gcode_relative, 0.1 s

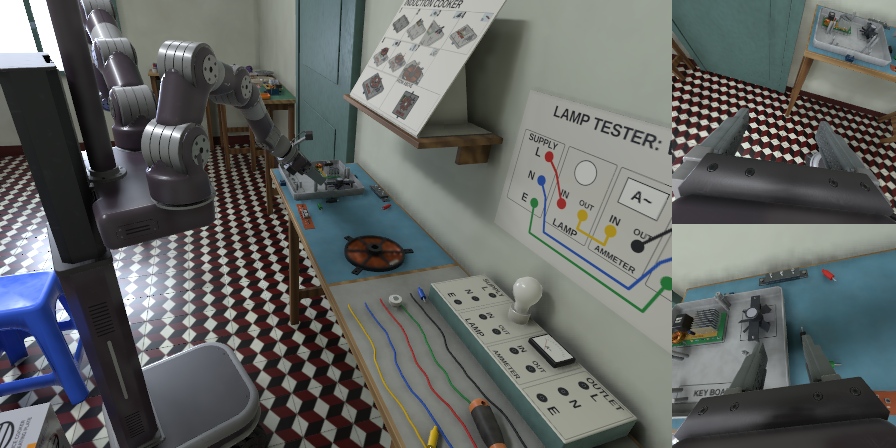R 557 43 87, 72 -16 -67, -24 -97 -3, 50. L 215 505 141, 74 -13 -66, -19 -98 -1, 94. Base. Camera -139 -994 603, 53 70 -49, 81 -58 5

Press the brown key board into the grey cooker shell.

T1 G91 G1 X-19.4 Y-8.9 Z-2.8 A-0.1 B-0.2 C-0.8 S50.3
